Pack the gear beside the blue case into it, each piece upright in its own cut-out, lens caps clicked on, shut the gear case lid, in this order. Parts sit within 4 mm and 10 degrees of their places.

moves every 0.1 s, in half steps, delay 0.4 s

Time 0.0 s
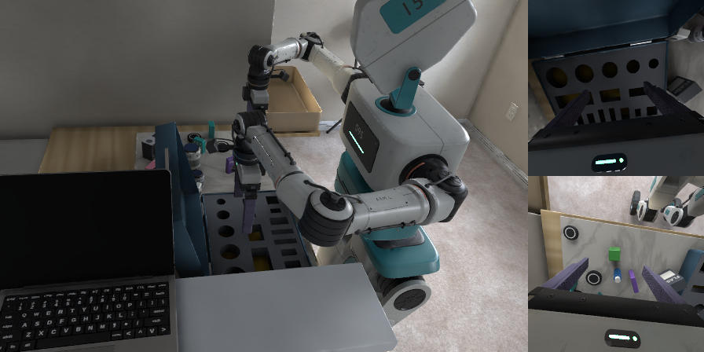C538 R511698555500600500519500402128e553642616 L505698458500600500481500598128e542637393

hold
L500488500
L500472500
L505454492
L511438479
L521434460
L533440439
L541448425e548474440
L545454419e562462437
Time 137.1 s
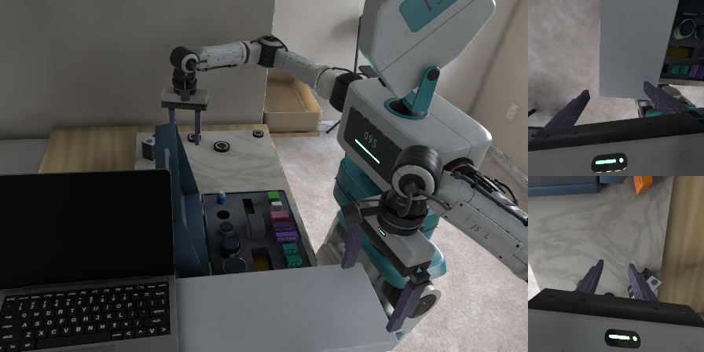C538 R455696535501600500400501507058e517635577 L562655365500600500459500591128e626617339

R439518537503528501500
R449516530501522502500
R461512521501516502500
R473510514501512502500
hold
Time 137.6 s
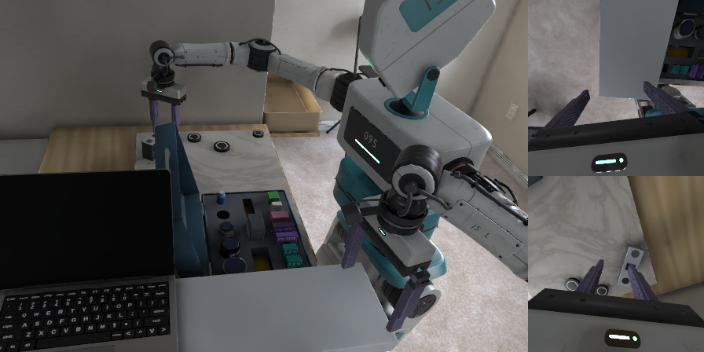C538 R437700549501600500407501537058e509636568 L561656365500600500459500591128e626617339

R496500501
hold
hold
R502512499501498502500
R502526499501496502500
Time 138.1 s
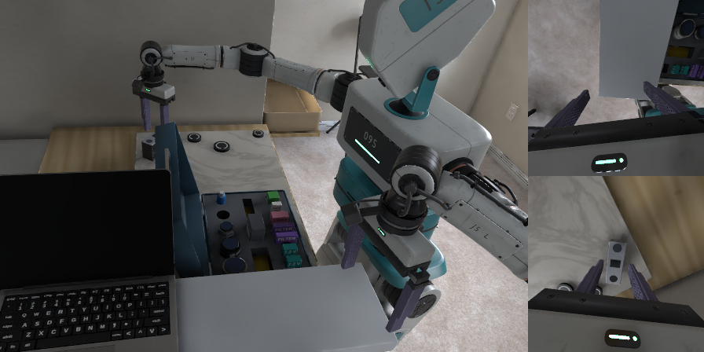C538 R431702553501600500411501546058e506636562 L561656365500600500459500591128e626617339

R503534501500496500500
R500536500
R500528500500498500500
R500518500
R500508500
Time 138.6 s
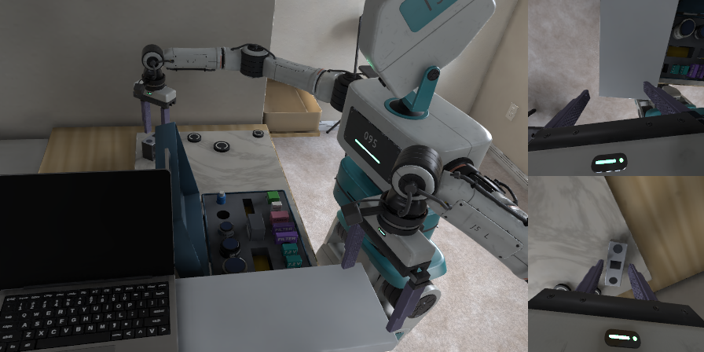C538 R432706553500600500410500544058e506638563 L562655365500600500459500591128e626617339

hold
hold
R500500500500500500460
R500500500500500500460
R500500500500500500460
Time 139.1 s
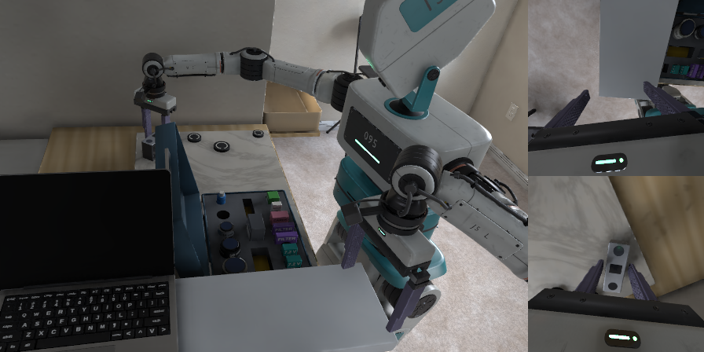C538 R432711553500600500410500543058e506640563 L561656365500600500459500591128e626617339

R500500500500500500460
R500500500500500500490
R500500500500500500490
R500500500500500500490
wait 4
R500480500
R505458496
R515436484e511468517 Le500500500
R528422471
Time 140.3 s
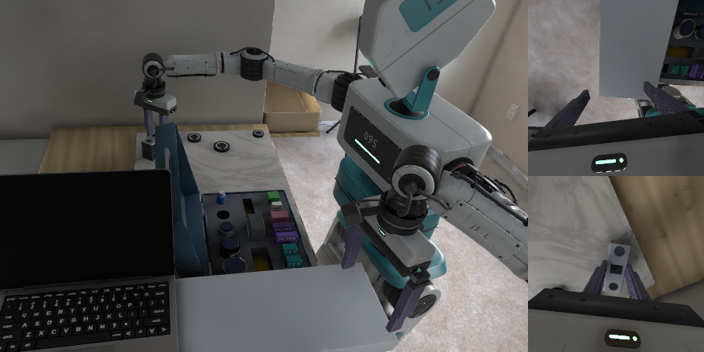C538 R432711553500600500410500543042e506640563 L561656365500600500459500591128e626617339

R545424454500494500500
R559436442500490500500
R567450433499488498500
R571462427499486498500
R572472424499486498500
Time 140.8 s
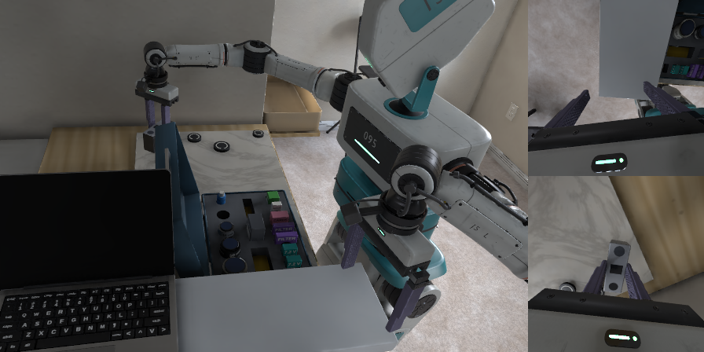C538 R435699550500600500410500543042e508634567 L561655365500600500459500591128e626617339

R574478424499488498500
R576482423499488498500
R576486423497488499500
R575488421497488499500
R575490419499486498500e487488483
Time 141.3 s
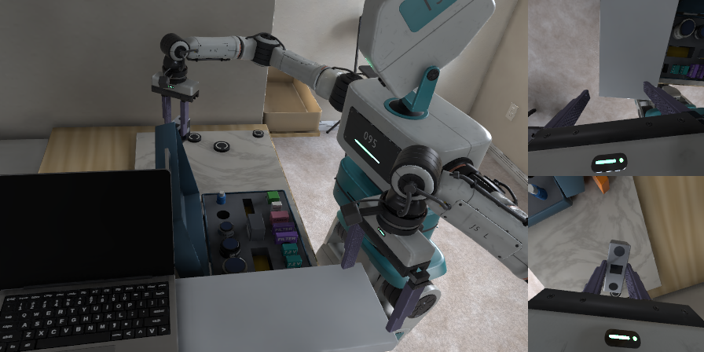C538 R455686529499600501405499531042e514632574 L561656365500600500459500591128e626617339

R571492416499486498500e482482475
R569492415499488498500e474490465
R569492415499488498500e471488455
R566492414499486498500
R564492412499486498500
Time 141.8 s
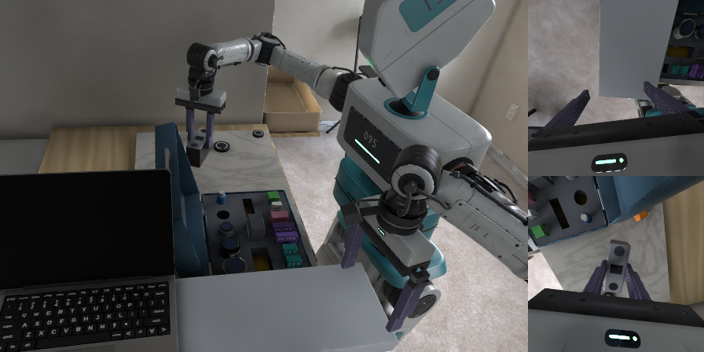C538 R475683508499600501402499520042e512629571 L561655365500600500459500591128e626617339

R560494409497488499500
R558496408498488501500
R555494407500488500500
R550496405499488498500e477482408
R547498404497486499500e484484406
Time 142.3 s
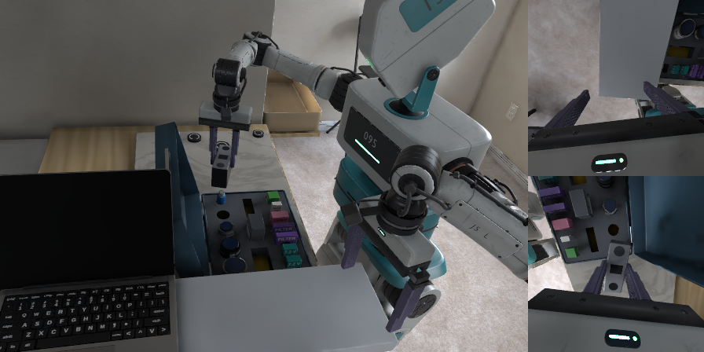C538 R493682484500600501400500507042e503626555 L561656365500600500459500591128e626617339

R543498403498486501500e490488404
R540502402498488501500e497492399
R538510401500488500500e502498401
R537518405500488500500e508504401
R534528413498488501500e511514415
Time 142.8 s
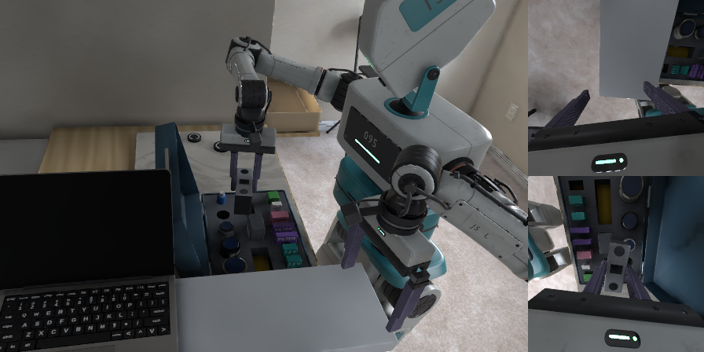C538 R508681458500600501400500495042e497622529 L561656365500600500459500591128e626617339

R528540426498488501500e513518431
R518548451
R510548471498496501500
R505540485
R502528495
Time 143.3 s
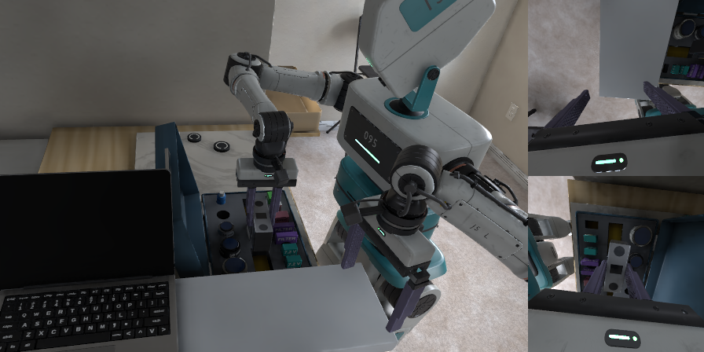C538 R518687432500600501401500484042e500624503 L561656365500600500459500591128e626617339

R500512500
R498502501
hold
hold
hold
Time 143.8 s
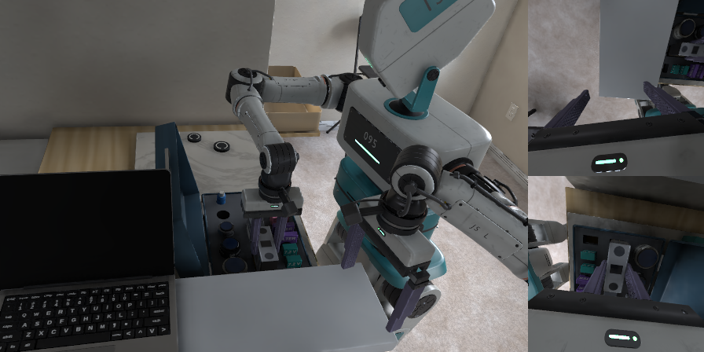C538 R520698426500600500402500481042e500629498 L561656365500600500459500591128e626617339

R503500501
R503504503499500498500
R503508503
R501508502
R503508501
R502508499
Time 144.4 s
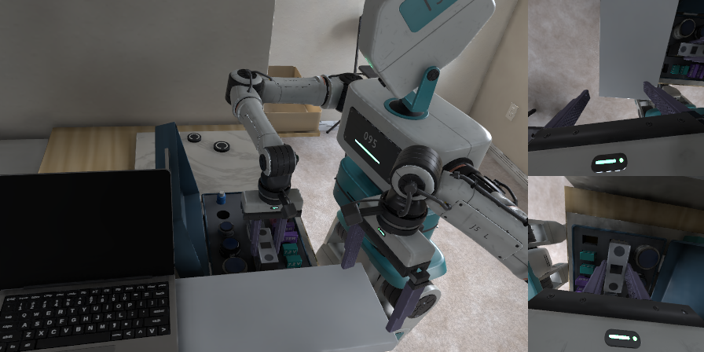C538 R520699426500600500402500481042e500629499 L561656365500600500459500591128e626617339

R500510500
R500510500
R500508500
R500508500
R500508500
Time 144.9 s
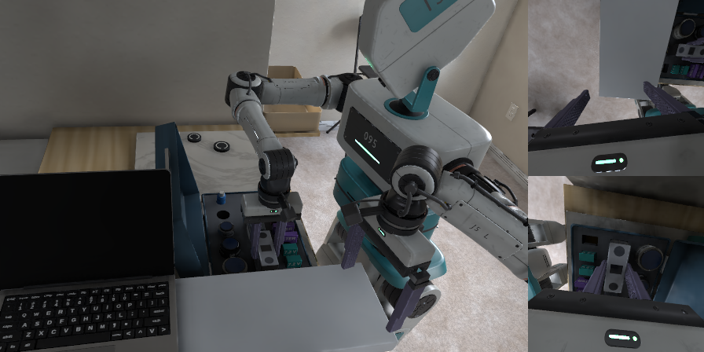C538 R520701427500600500402500481042e500631499 L561656365500600500459500591128e626617339

R500508500
R500510500
R500510500
R500508500
R502508499
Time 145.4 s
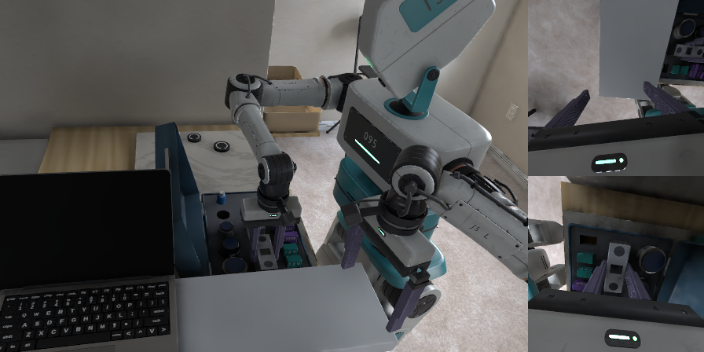C538 R520705427500600500402500481042e500633499 L561656365500600500459500591128e626617339

R502508499
R500504500
hold
hold
R500502500500500500510
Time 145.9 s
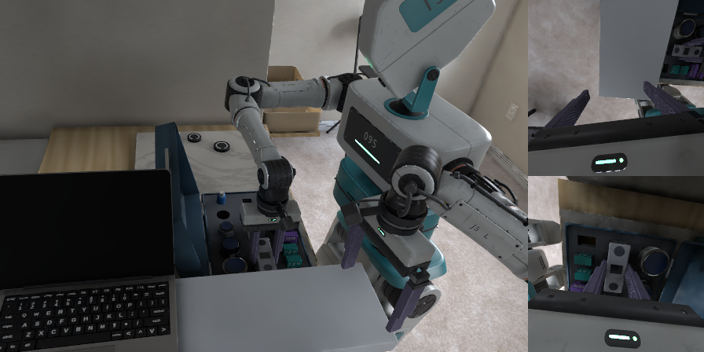C538 R521708427501600500402501481042e500634499 L561656365500600500459500591128e626617339

R500502500500500500509
hold
hold
hold
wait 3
R500482500
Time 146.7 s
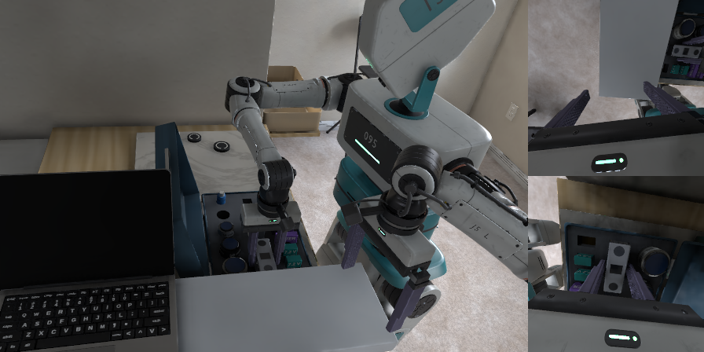C538 R520708426500600500402500481051e500634499 L561656365500600500459500591128e626617339

R500460500
R500436500
R499420503
R490416502500508500500
R482424502497518499500
R476434505497528499500
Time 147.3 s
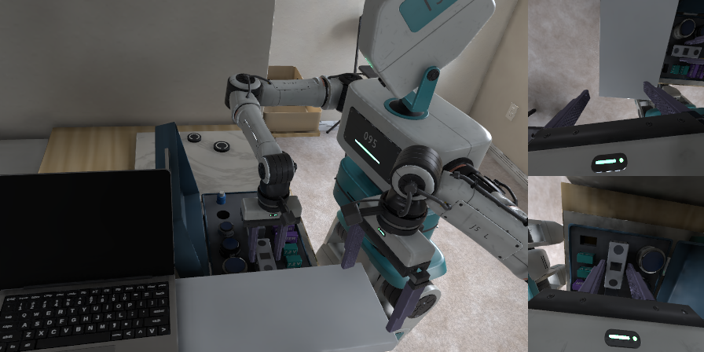C538 R521702427500600500402500481051e500632499 L561656365500600500459500591128e626617339

R469442507496534500540
R464448507496536501540
R462450508496536501540
R460452508496534500540
R457454510496534501540
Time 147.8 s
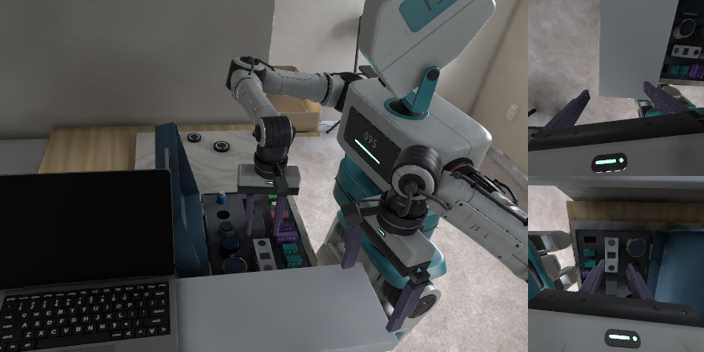C538 R516681427501600498400501497051e500622502 L561656365500600500459500591128e626617339

R455454510496536501540
R454456508496536501540
R452456509497534503540
R452458509495534504540
R453458511495536504519
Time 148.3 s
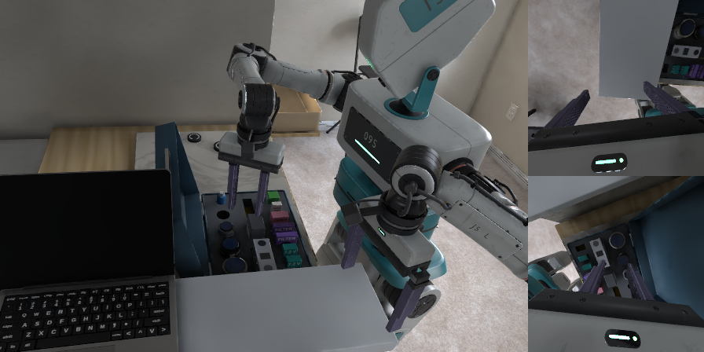C538 R504666430498600493406501534051e501614508 L561656365500600500459500591128e626617339

R453458511497536503500
R453456511497534503500
R453458511498534505500
R451458512498536505500
R450458510498536505500
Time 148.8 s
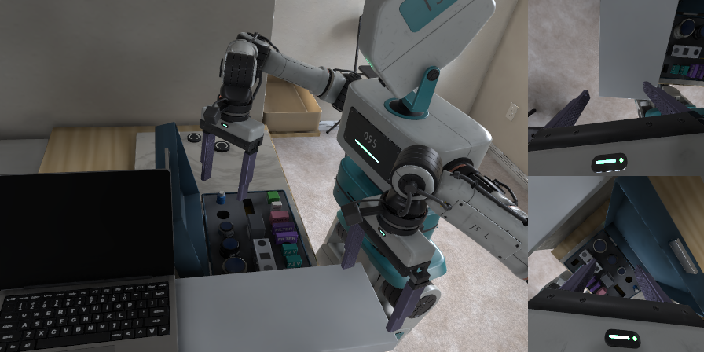C538 R492656433493599491421500561091e502610511 L561656365500600500459500591128e626617339

R451456512498534505500
R451458512498534505500
R451460512498534505500
R450462514498534505500
R447468513498534505500
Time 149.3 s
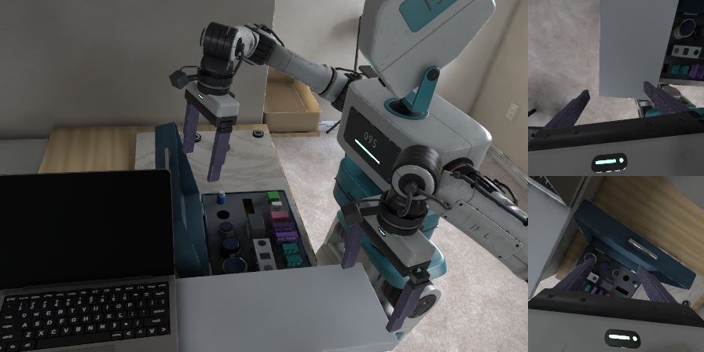C538 R478644436487599492446500584104e505604510 L561656365500600500459500591128e626617339

R451482512500530504500
R467510508501516504500
R484534504
R494538502
R498528501
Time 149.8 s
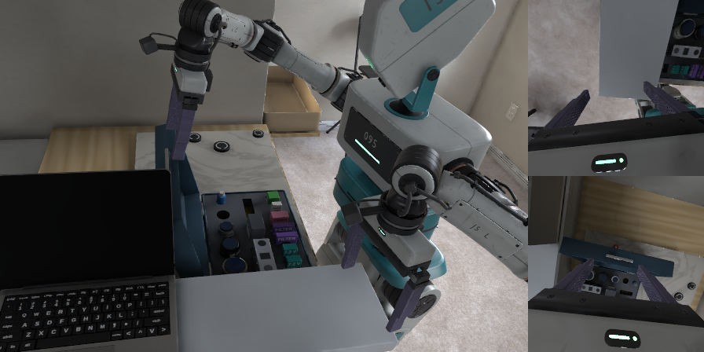C538 R463633440481598495478500598104e509599503 L561656365500600500459500591128e626617339

R500514500
hold
hold
hold
R500510500500502500500
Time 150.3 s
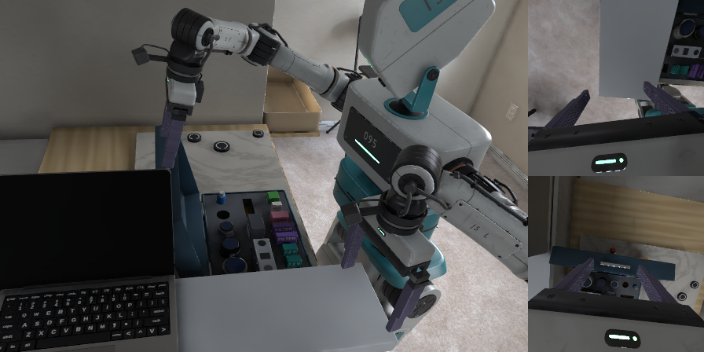C538 R461641440480598496480500598104e507602505 L561656365500600500459500591128e626617339

R501520502
R501526502
R500524500497500499500
R500518500
R500510500
R500506500
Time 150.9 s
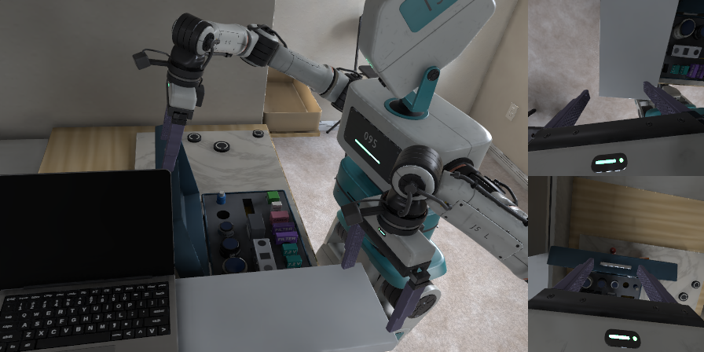C538 R461644441479598496481500598104e505604507 L561656365500600500459500591128e626617339

R500502500
hold
R500500500500500500460
R500500500500500500460
R500500500500500500460
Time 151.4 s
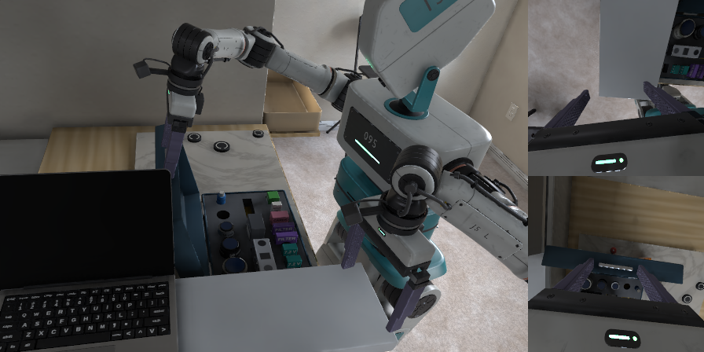C538 R461647440480598495481501598104e504605508 L561656365500600500459500591128e626617339

hold
R500500500500500500460
R500500500500500500490
R500500500500500500490
R500500500500500500490
hold
